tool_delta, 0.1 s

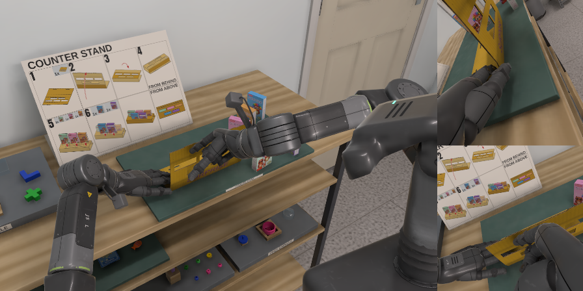R -54 540 653, -78 60 -16, -5 20 98, 72, tips 15 -12 123, 15 106 124, 6 43 75, -10 40 66, -21 39 60. L -187 710 675, 6 99 8, -69 10 -72, 31, tips 55 -104 75, 27 -144 96, 4 -156 98, -18 -145 97, -39 -120 88. Base. Camera 697, 0 60 80, 100 0 0

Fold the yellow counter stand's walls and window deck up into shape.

R514538508506490486501t500500500i502501500m500500500r499499500l500500500 L502503507495501501485i499501502m503514514r502503504l499497496 B500500500
